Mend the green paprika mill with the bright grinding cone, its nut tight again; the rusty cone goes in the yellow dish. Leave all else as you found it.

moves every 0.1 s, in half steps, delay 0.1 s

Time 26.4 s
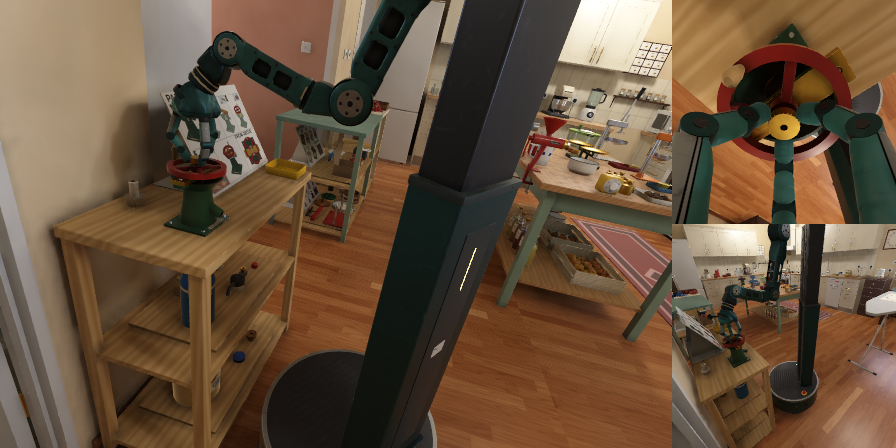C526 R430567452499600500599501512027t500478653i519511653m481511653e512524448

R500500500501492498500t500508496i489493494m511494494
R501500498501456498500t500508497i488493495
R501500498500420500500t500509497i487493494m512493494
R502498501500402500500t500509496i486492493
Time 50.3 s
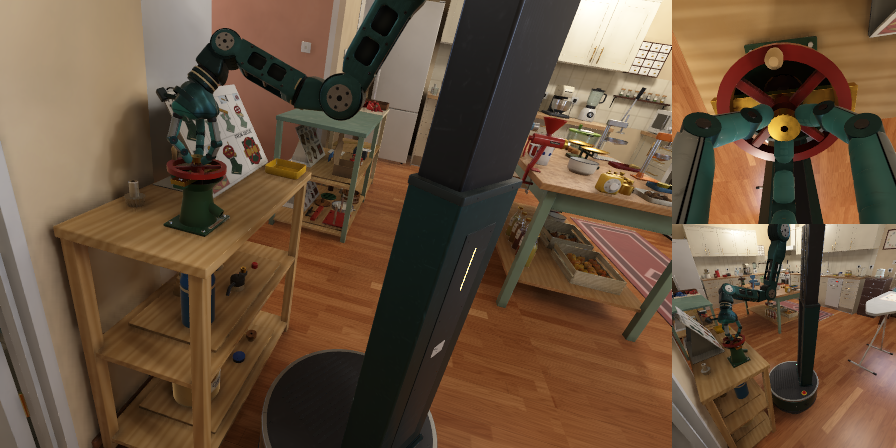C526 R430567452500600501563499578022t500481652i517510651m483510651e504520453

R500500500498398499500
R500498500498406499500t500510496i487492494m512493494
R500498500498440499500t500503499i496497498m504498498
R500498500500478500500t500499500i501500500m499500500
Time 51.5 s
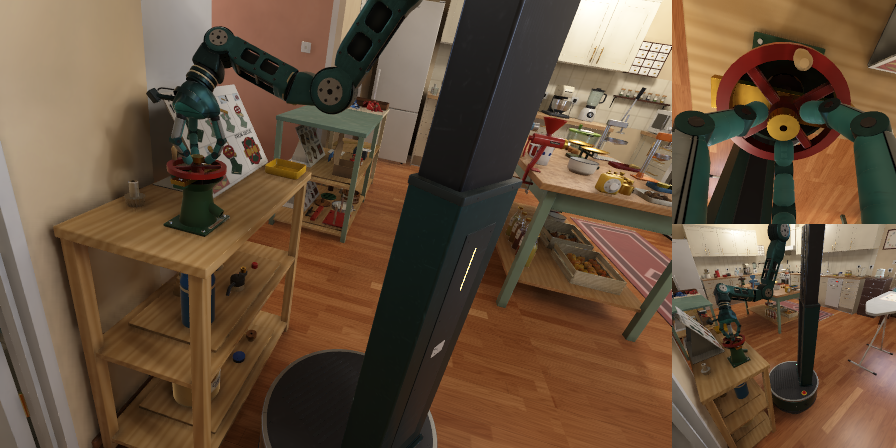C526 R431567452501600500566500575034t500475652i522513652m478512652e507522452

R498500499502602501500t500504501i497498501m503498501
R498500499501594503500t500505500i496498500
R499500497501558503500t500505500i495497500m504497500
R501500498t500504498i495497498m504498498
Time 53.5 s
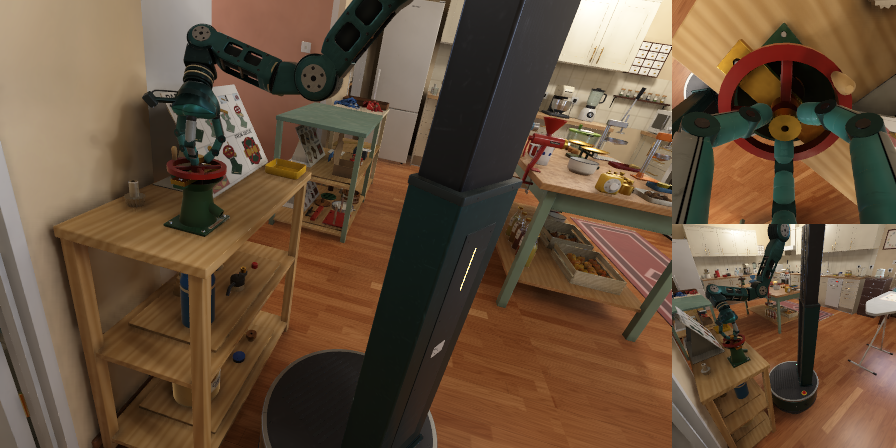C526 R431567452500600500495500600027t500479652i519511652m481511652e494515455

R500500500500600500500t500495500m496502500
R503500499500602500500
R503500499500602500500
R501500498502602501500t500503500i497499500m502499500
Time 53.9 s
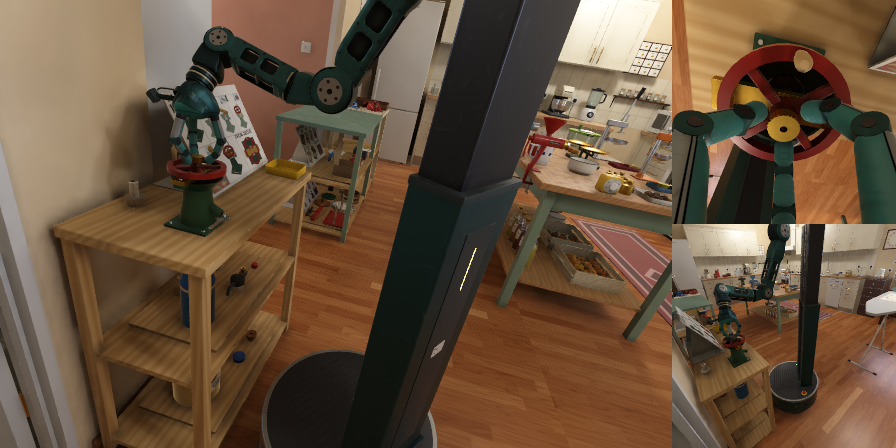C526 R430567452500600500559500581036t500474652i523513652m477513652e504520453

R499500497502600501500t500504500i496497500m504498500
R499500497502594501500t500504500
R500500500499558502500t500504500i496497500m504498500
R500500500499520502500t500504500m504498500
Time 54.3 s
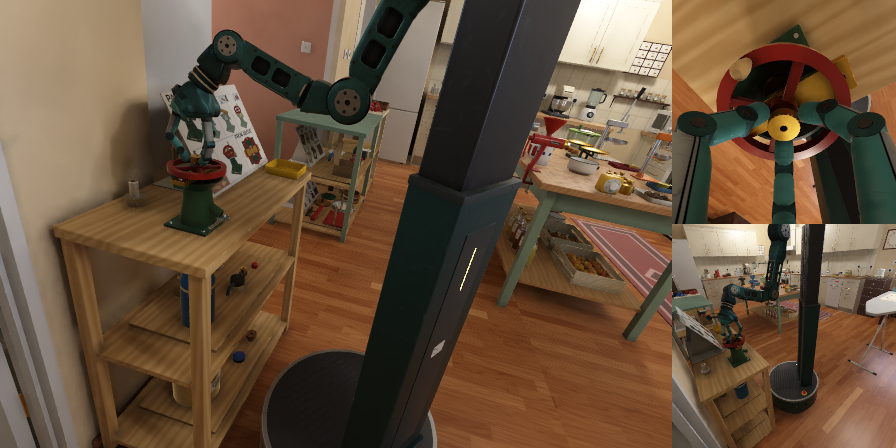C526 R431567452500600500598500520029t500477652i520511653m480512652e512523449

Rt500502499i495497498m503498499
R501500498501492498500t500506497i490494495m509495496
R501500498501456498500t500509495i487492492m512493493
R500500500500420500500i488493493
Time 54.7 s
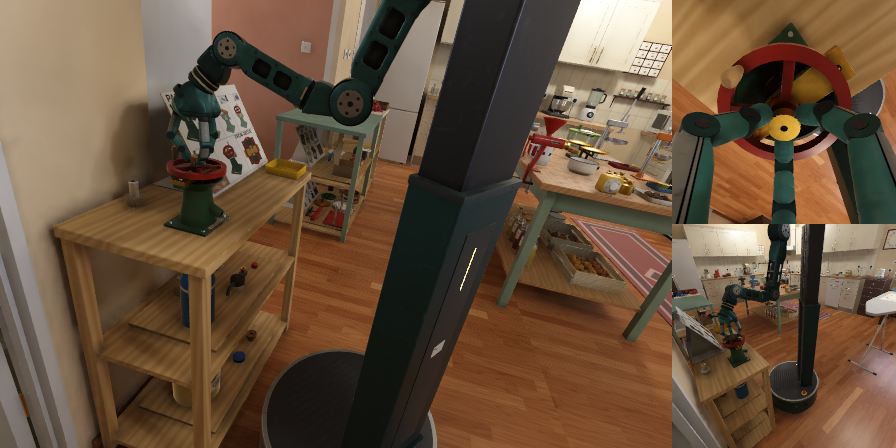C526 R431567452500600500599500517023t500480652i517510652m483510652e512523449

R500500500500402500500i487493493
R500498500500398500500t500510496i486492493m512493494
R500498500500398500500t500511495i484491491m514492492
R500498500498398499500t500512495i483490491m515491492
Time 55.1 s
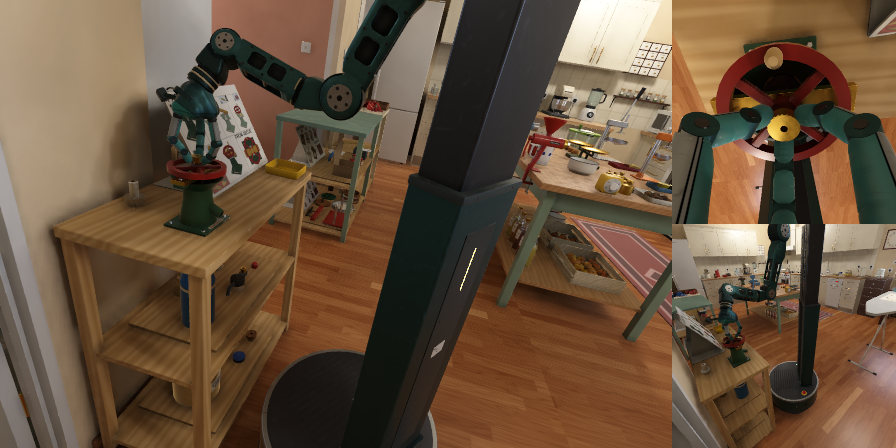C526 R431567452500600501570499571022t500480651i517510652m483510651e507521452

R500498500498398499500
R500498500498404499500
R500498500498440499500
hold
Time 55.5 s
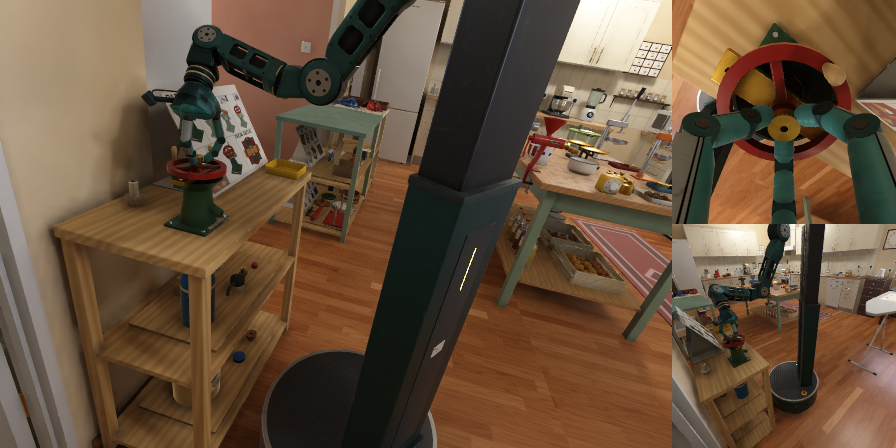C526 R431567452500600500497500600022t500481651i517510652m483510651e494515455

R500498500500498500500
hold
Rt500509496i487492493m512493494
Rt500503499i496497498m504498498
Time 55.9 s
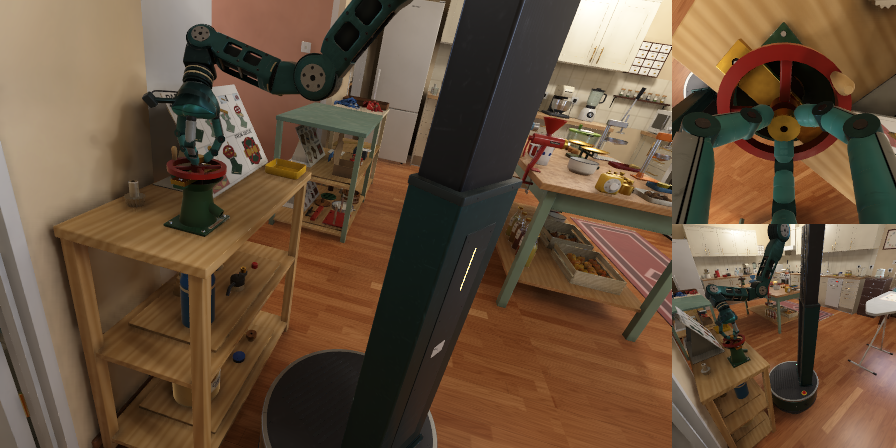C526 R430567452500600500494500600022t500481651i517510652m483510651e494515456

Rt500499500i501500500m499500500
Rt500499500
R500500500500508500500t500498500i501501500m499501500
R500500500500542500500t500498500i502501500m498501500
R500500500500580500500t500497500i503502500m497502500
R503500499500598500500
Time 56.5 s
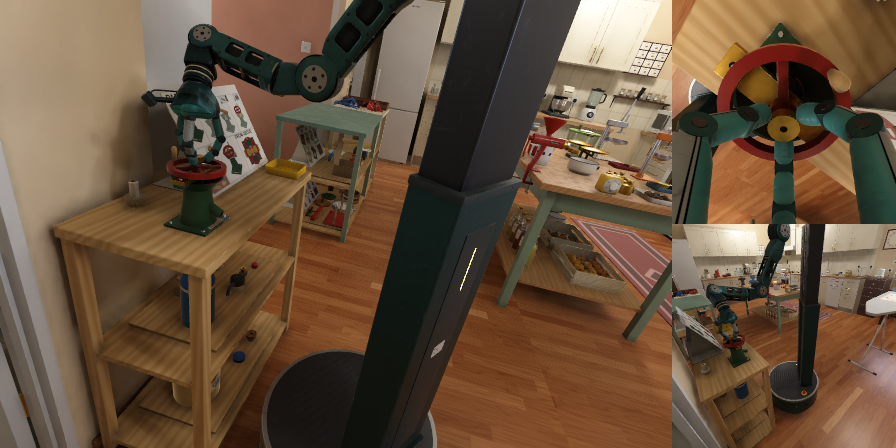C526 R430567452500600500515500599028t500477652i519511652m480511652e498518455

R503500499502602501500t500498500i503501500
R501500498502602501500t500498500i502501500m498501500
R501500498502602501500t500501501i498499501m501499501
R501500498500602500500t500503501i497498501m503498501
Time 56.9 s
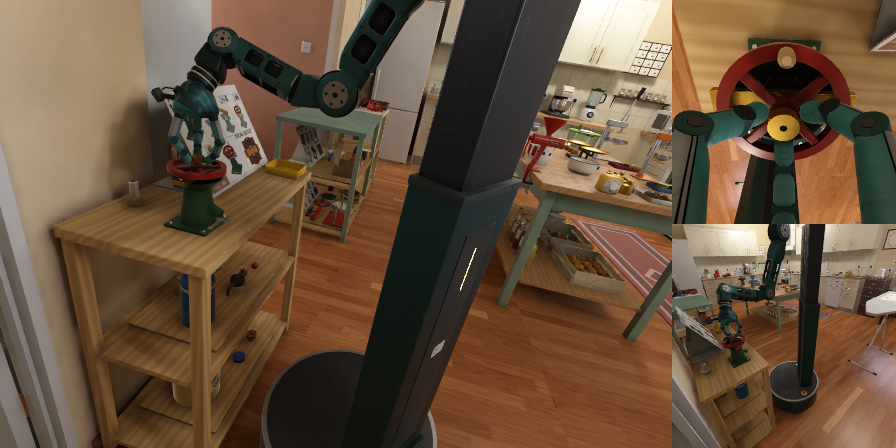C526 R431567452501600500573499569034t500475652i522513652m478513652e507522452

R500500500499594502500i496498500
R498500499501558503500t500505500i496497500m504497500
R499500497502520501500t500503499i495497498m504498498
R501500498t500508497i490494496m509495496
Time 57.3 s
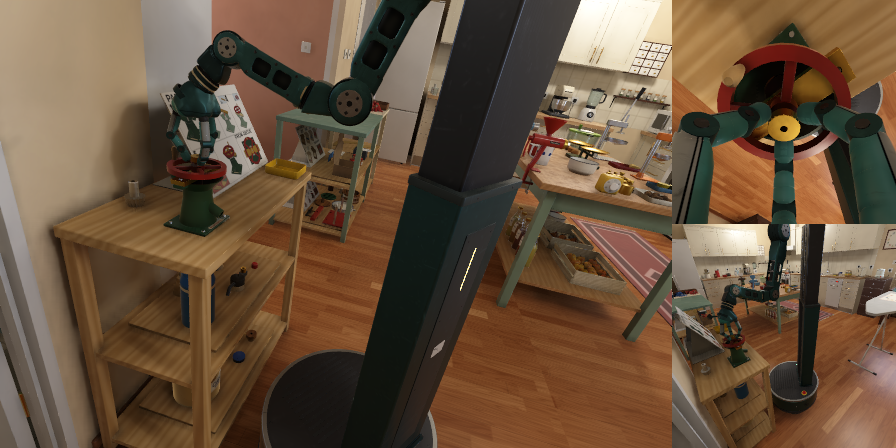C526 R430567452500600500599500513027t500479653i519511653m481511653e512524448

R500500500500492500500t500511494i484491491m514492492
R500500500500456500500t500510496i486492493m512493494
R502500501500420500500
R502500501500402500500t500509496i486492493m512493494
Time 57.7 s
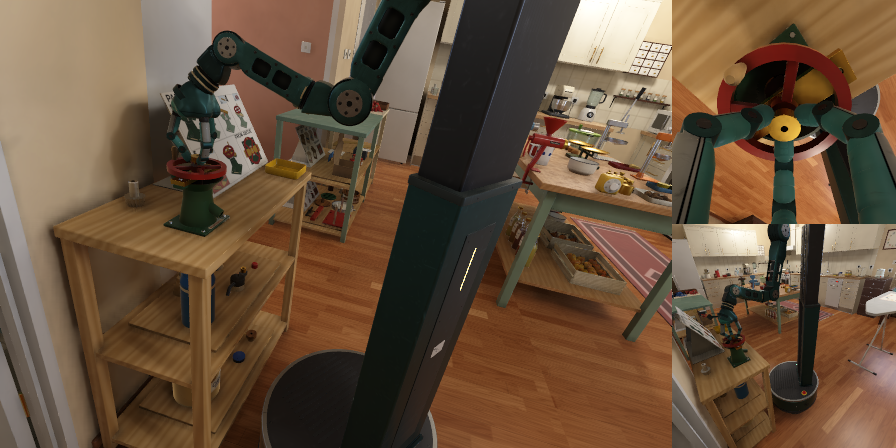C526 R430567452500600500595500532022t500481652i517510652m483510651e511523450

R500500500500398500500t500511495i485491492m514492493
R500500500498398499500t500513494i483490491m516491492
R500498500498398499500i482489490m517490491
R500500500500398500500t500513494m516490491
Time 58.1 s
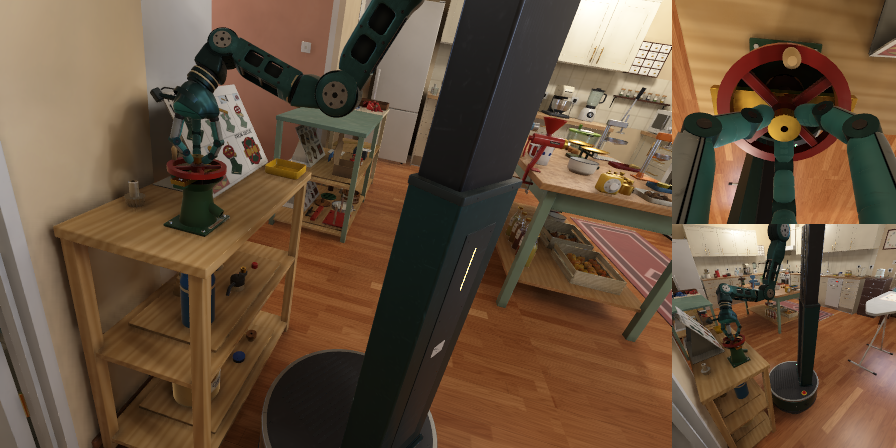C526 R431567452500600500555500583022t500481652i517510652m484509651e504520453

R500500500500406500500t500510496i486492493m512493494
R500498500498442499500t500503499i495497498m504497498
R500498500498478499500t500499500i501500500m499500500
Rt500499500i501501500
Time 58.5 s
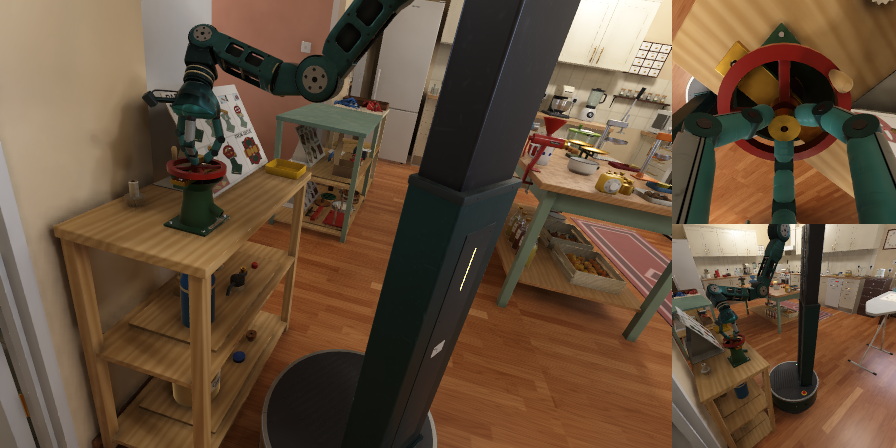C526 R431567452500600499494501600023t500481652i517510652m483510652e494515456

R500500500501508498500t500498500i501501500m499501500
R500500500501544498500t500498500i502501500m498501500
R500500500502582501500t500495500i505503500m496503500
R500500500502600501500t500495500m495503500
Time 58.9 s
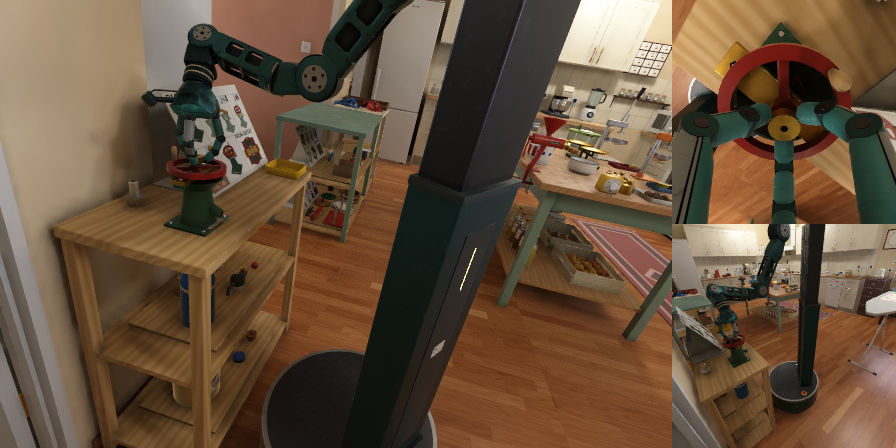C526 R430567452500600500515500599028t500478652i520511653m481511652e498518455

R501500498500602500500i503502500
R501500498499602502500
R500500500501602503500t500502500i497498500m502499500
R500500500502602501500t500504500i495497500m504498500
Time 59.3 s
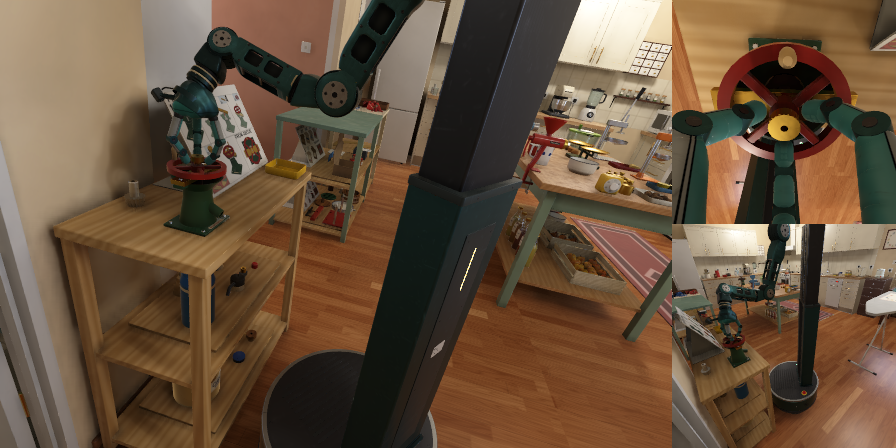C526 R431567452500600500579500561037t500473652i523513653m476514652e509522451

R501500498500594500500t500504500
R501500498499558502500t500504500i495497499m504498500
Rt500504500i497498499m504498500
Rt500501500i499500500m501499500
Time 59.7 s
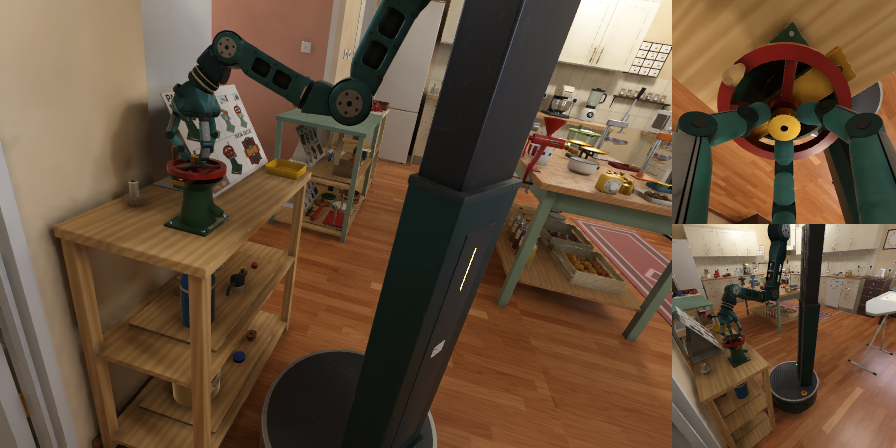C526 R430567452500600500599500512028t500478652i519511653m480511652e512524448

R500500500501492498500t500503499i494497498m504498498
R500500500501456498500t500506497i489494495m509495496
R500500500500420500500t500509496i486492493m512493494
R500500500500402500500t500510495i486492492
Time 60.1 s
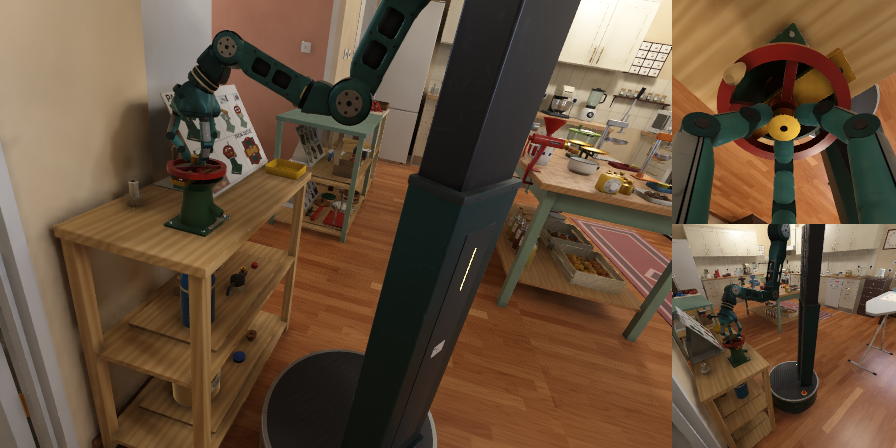C526 R431567452500600500597500524024t500480652i517510652m483510652e512523449

R500500500500398500500t500511495i485491492m513492493
R500500500500398500500t500512494i483490490m515491491
R500500500498400499500t500512494
R500498500498398499500
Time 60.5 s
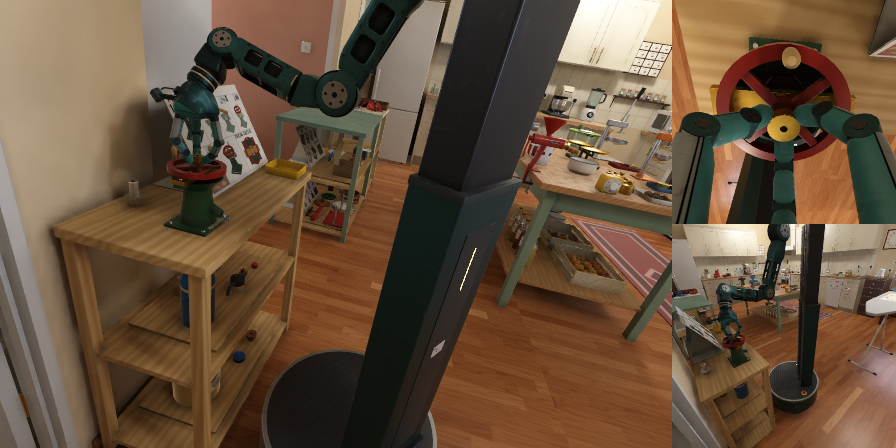C526 R431567452500600501547499588022t500481651i517510652m484509651e501519454

R500498500498404499500
R500498500500442500500
R498498499500480500500
Rt500510496i485491492m512493494
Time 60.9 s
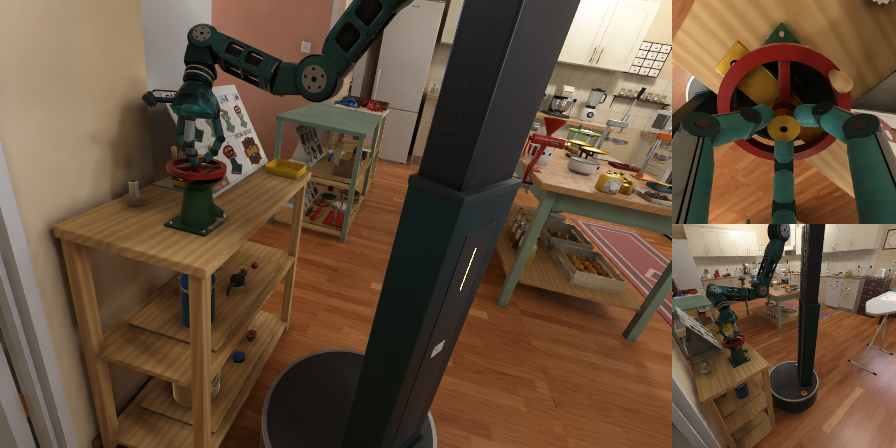C526 R430567452500600500495500600022t500481651i516509652m484509651e494515455

Rt500507497i488493494m509495496
R500500500t500506498i491495496m507496497
R500500500500500500500t500502499i497498499m503498499
Rt500500499i501500500m500500499
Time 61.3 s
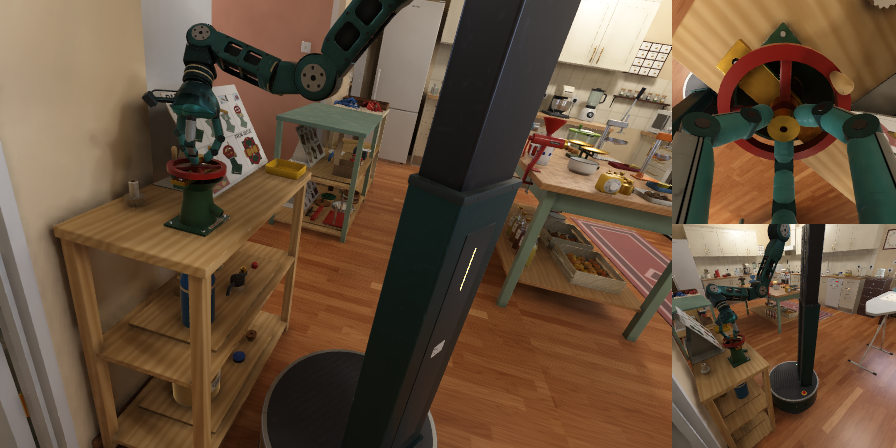C526 R430567452500600500494500600023t500480652i517510652m483510651e494515455

Rt500499500m499500500
R500500500500508500500t500499500i501501500m499501500
R500500500500544500500t500498500i502501500m498501500
R502500501500580500500t500496500i503502500m497502500
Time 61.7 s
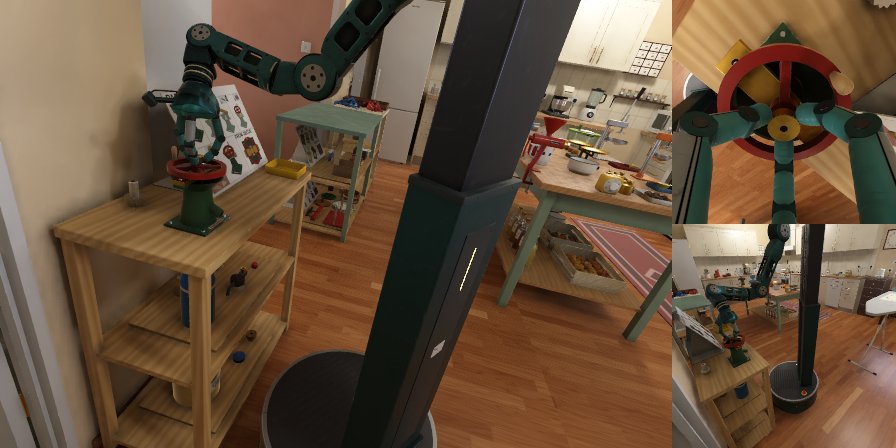C526 R430567452500600500496500600026t500479652i518511652m482511652e494515455

R503500499500598500500t500497500
R501500498500602500500t500498500i503502500
R501500498499602502500t500498500m498501500
R500500500501602503500t500501501i498499500m501500501
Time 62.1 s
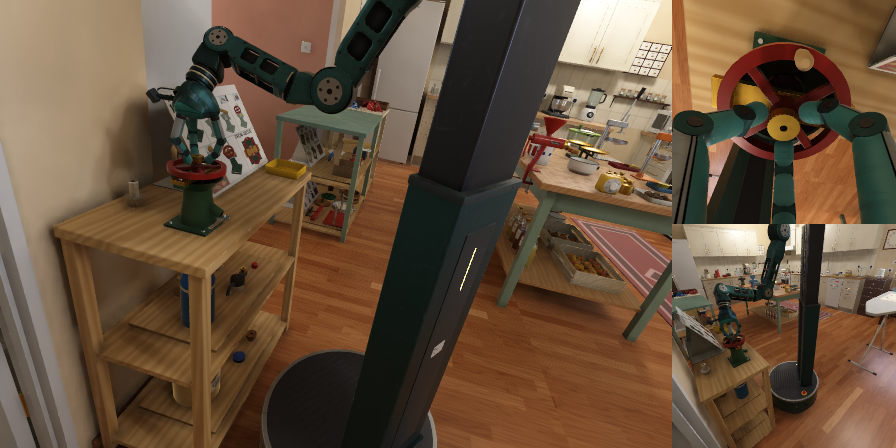C526 R431567452501600500559500581033t500475652i521512652m479512652e504520453

R501500498502602501500t500503501i496498500m503498501
R501500498500594500500
R500500500500558500500t500505500i496498500m504498500
R498500499t500503499i497498499m503498499
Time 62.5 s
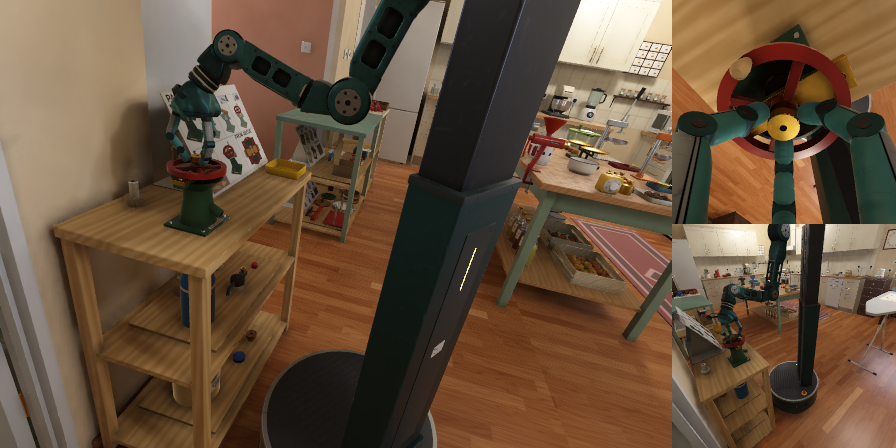C526 R431567452500600500598500520029t500477653i519511652m480511653e512523449

Rt500507497i491495496m509495496
R500500500500490500500t500512494i484491491m516491491
R503500499500452500500t500514493i481489489m518489489
R503500499500414500500t500513494i482490490m517490490
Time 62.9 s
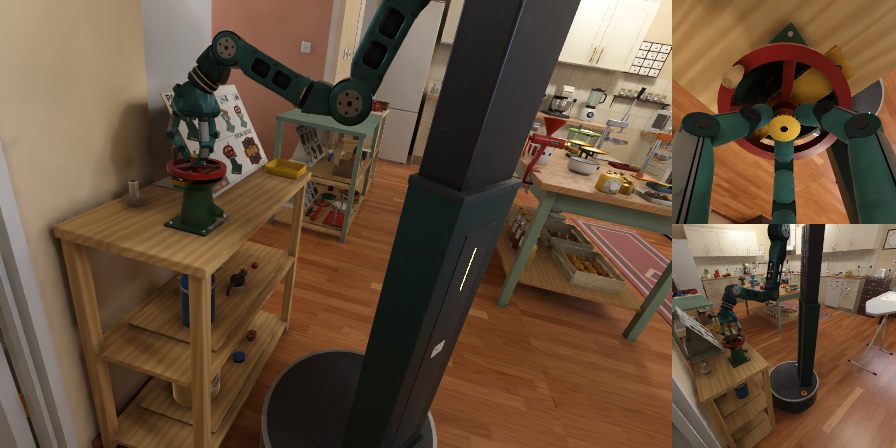C526 R431567452500600500598500518022t500480651i517510652m483510652e512523449

R500500500500394500500t500511495i484491492m515492492
R500500500500390500500t500513494i483490490m516491491
R500500500500390500500
R500498500498396499500
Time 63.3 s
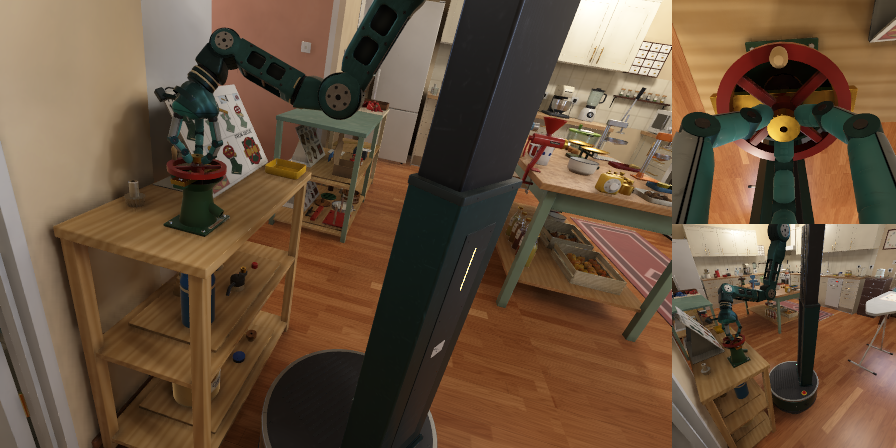C526 R431567452500600501566499576022t500480651i517510651m484510651e506521452

R500496500498436499500
R500494500498476499500
R500492500t500510495i485492492m514492493
R500492500t500508497i488493494m511494495
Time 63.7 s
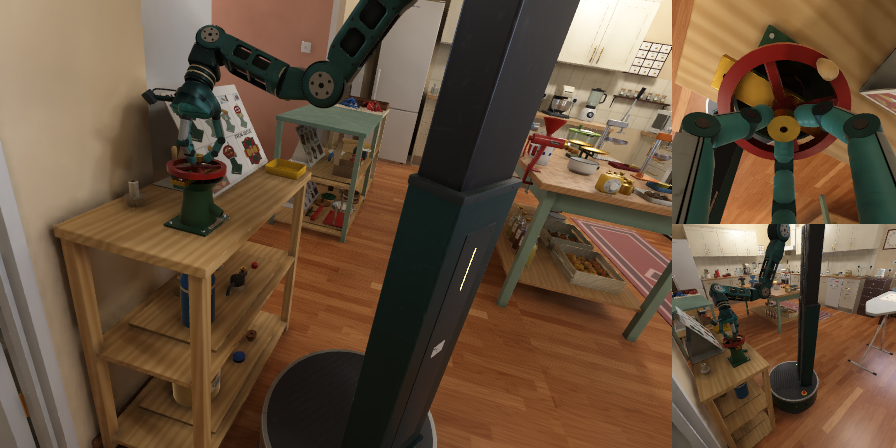C526 R430567452500600500521500598022t500481651i517510651m483510651e498518455

hold
hold
hold
R502480497499502502500
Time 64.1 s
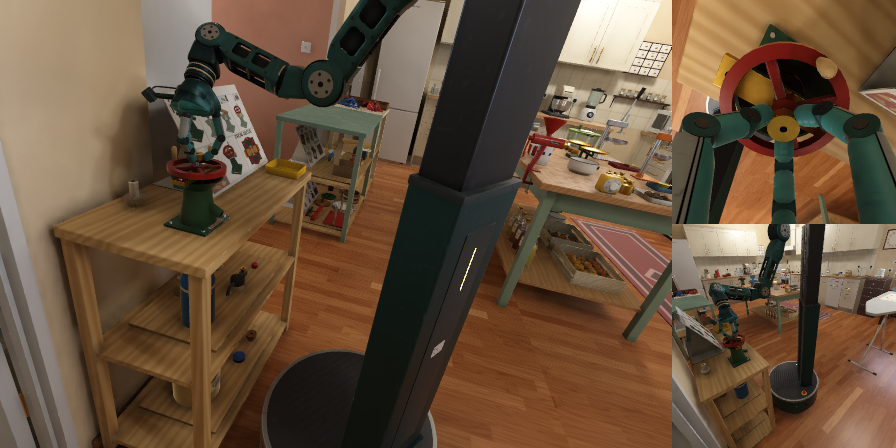C526 R431566452500600500521500598022t500480652i517510651m483510652e498517455

R507460493500504504500
R518456479497508508500
R533462464497514512500t500510496m513493494
R545462448494520517500t500511495i486492493m514492493
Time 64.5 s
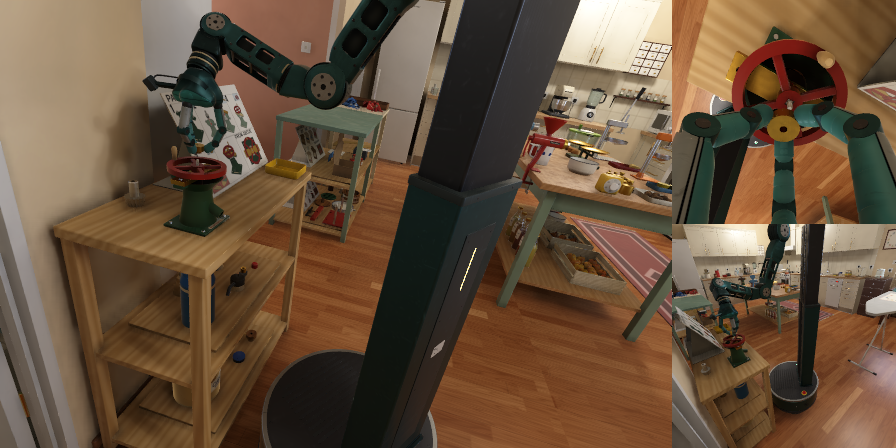C526 R433558449496600498525503597022t500480652i517510651m483510652e504520453

R553464436491524521500t500513494i484491491m516491491
R553480429491526521500i483490491m517490491
R548504426495526516500
R532542432497524505500
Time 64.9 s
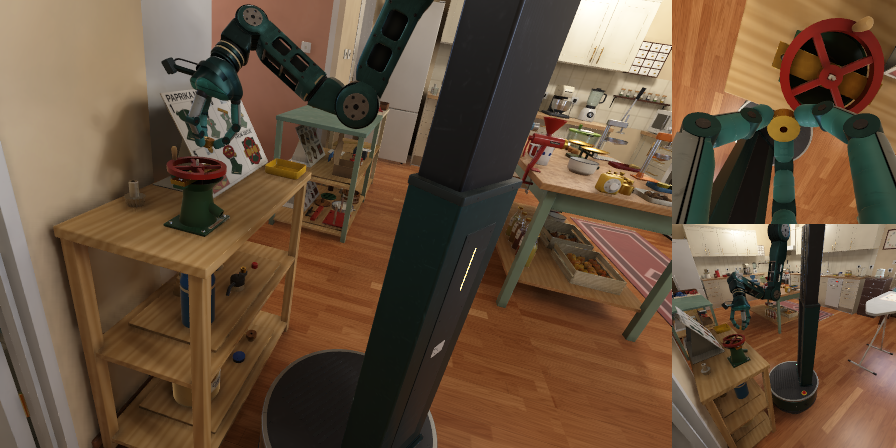C526 R443553435481598496542512590022t500481652i516510651m483510652e524526447

R514572445498518496500
R500592460500514488500
R491600470501510484500
R486600474501508484500
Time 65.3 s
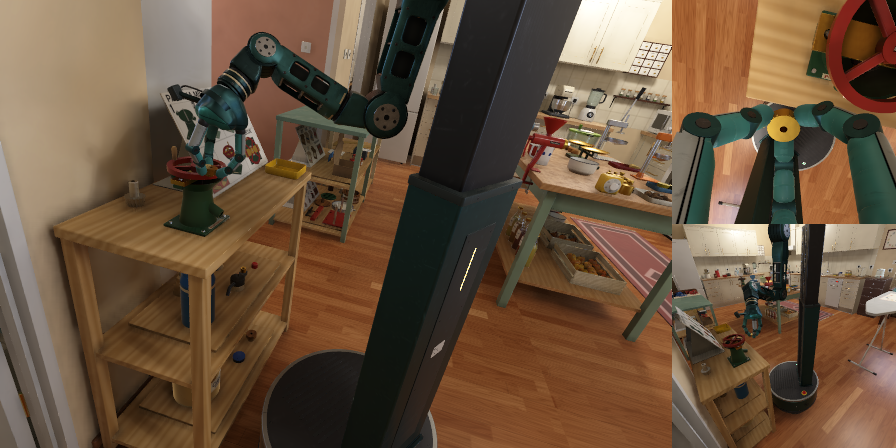C526 R446569424485599498554510584022t500481652i516510651m483510652e528527445

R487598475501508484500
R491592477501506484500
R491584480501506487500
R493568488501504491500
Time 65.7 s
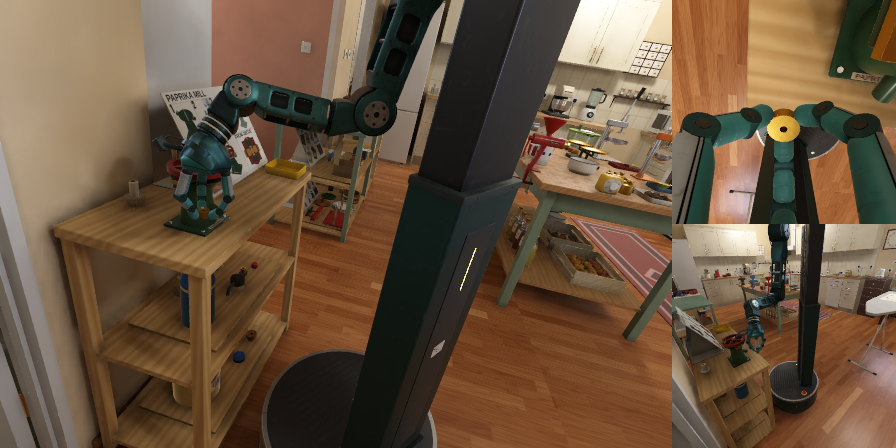C526 R444587419496600499558503581022t500481652i516510651m483510652e522526444

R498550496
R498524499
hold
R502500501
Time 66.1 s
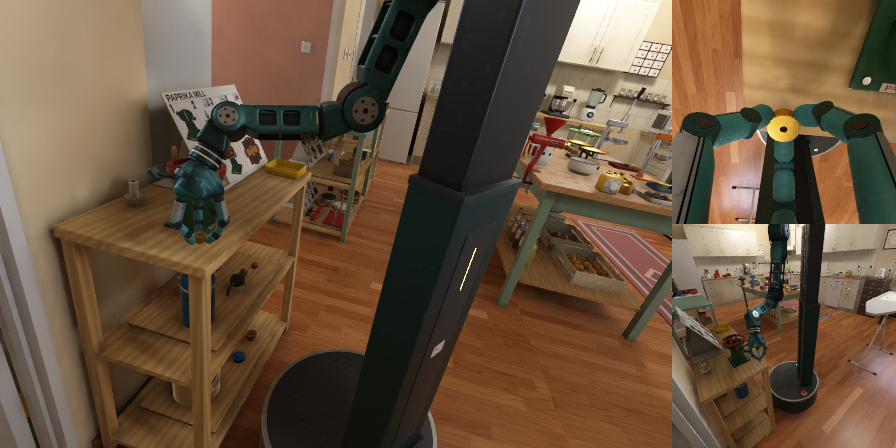C526 R443598417500600500560500580022t500481652i516509651m484509652e517525443

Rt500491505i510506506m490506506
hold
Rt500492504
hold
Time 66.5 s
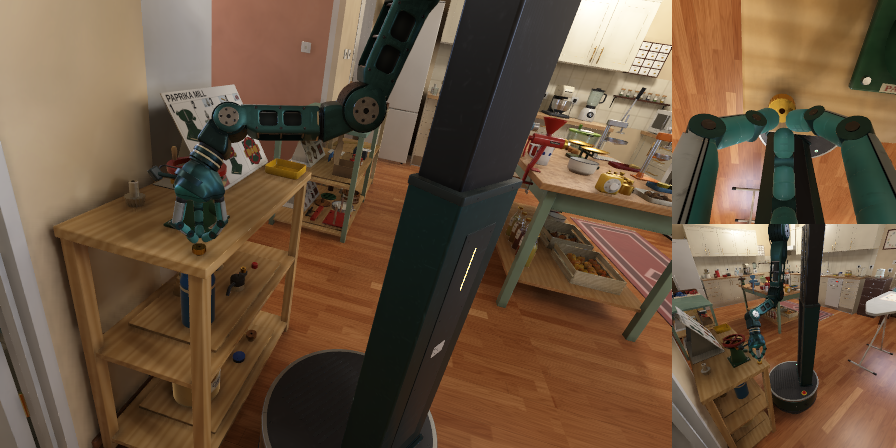C526 R444598417500600500560500580013t500484651i512507651m488507651e517525443

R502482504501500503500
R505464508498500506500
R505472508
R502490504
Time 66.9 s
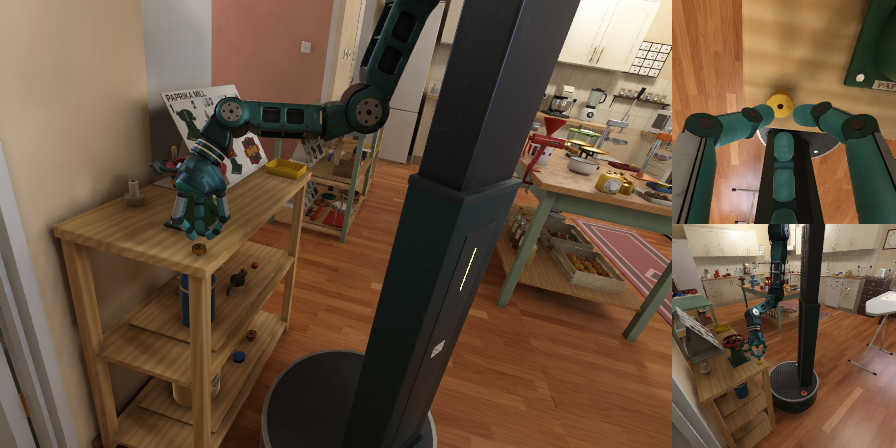C526 R444594418497600499560503580021t500481652i516509652m484509653e521526443

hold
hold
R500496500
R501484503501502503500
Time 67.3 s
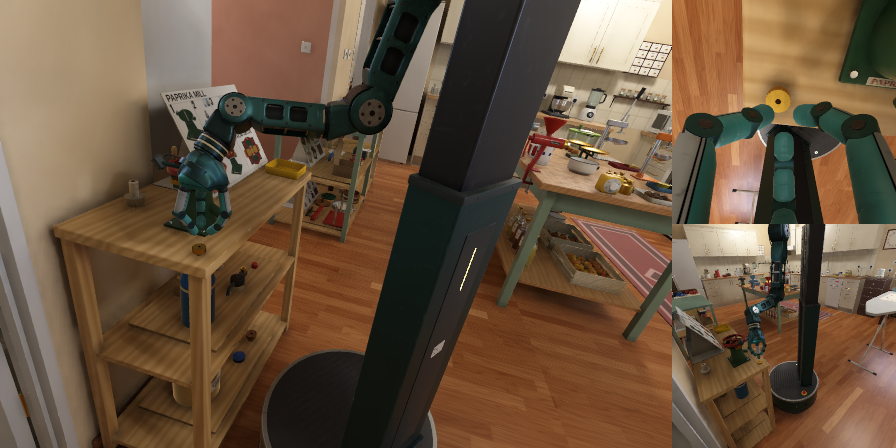C526 R444593419497600499560502580021t500481652i516509652m484509653e521526443

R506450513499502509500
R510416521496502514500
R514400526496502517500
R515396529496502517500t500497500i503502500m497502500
